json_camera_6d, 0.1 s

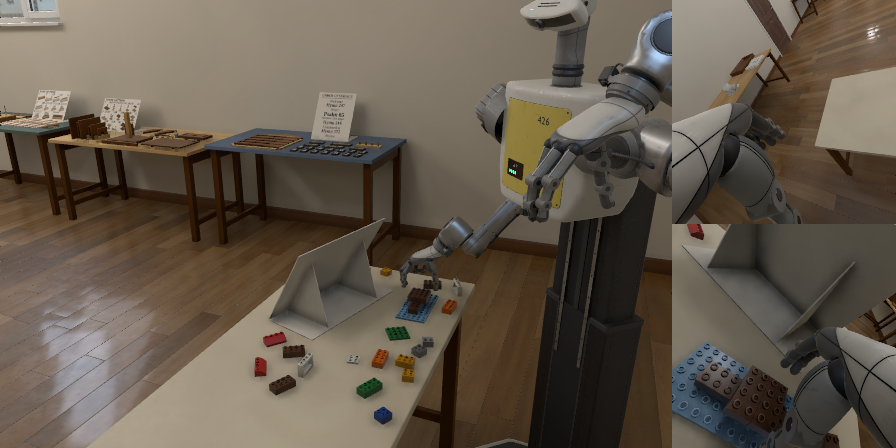R 281 205 1893, 1 94 34, -92 -13 38, 87, tips 10 -1 134, 25 103 136, 7 103 135, -11 43 71. L 322 -29 786, 2 94 35, 95 -12 29, 104, tips 9 10 133, 25 -112 135, 6 -113 135, -11 -113 131. Base. Camera 917, -2 -94 -34
{"right": {"position": [0.281, 0.205, 1.893], "rotation": [-0.402, 0.315, -0.860, -0.915, -0.128, 0.382], "gripper": 0.087, "thumb": [0.010, -0.001, 0.134], "index": [0.025, 0.103, 0.136], "middle": [0.007, 0.103, 0.135], "ring": [-0.011, 0.043, 0.071]}, "left": {"position": [0.322, -0.029, 0.786], "rotation": [-0.318, -0.324, 0.891, 0.948, -0.124, 0.293], "gripper": 0.104, "thumb": [0.009, 0.010, 0.133], "index": [0.025, -0.112, 0.135], "middle": [0.006, -0.113, 0.135], "ring": [-0.011, -0.113, 0.131]}, "base": [0.000, 0.000, 0.000]}

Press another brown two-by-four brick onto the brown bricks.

{"right": {"position": [0.267, 0.169, 1.909], "rotation": [-0.369, 0.321, -0.872, -0.929, -0.117, 0.350], "gripper": 0.087, "thumb": [0.010, -0.001, 0.134], "index": [0.025, 0.103, 0.136], "middle": [0.007, 0.103, 0.135], "ring": [-0.011, 0.044, 0.071]}, "left": {"position": [0.322, -0.029, 0.786], "rotation": [-0.318, -0.324, 0.891, 0.948, -0.124, 0.293], "gripper": 0.104, "thumb": [0.009, 0.010, 0.133], "index": [0.025, -0.112, 0.135], "middle": [0.006, -0.113, 0.135], "ring": [-0.011, -0.113, 0.131]}, "base": [0.000, 0.000, 0.000]}
